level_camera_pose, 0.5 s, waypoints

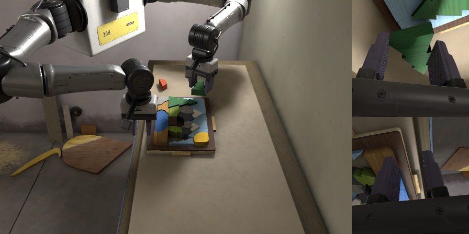R -101 559 674, 0 100 0, -100 0 1, 32. L 84 545 889, 0 100 1, -81 0 59, 52. Base. Camera 653, 0 61 79, 100 0 0
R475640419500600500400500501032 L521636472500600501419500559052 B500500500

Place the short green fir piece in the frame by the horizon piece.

R458642401500600499400500501032 L506636440500600500500500600046
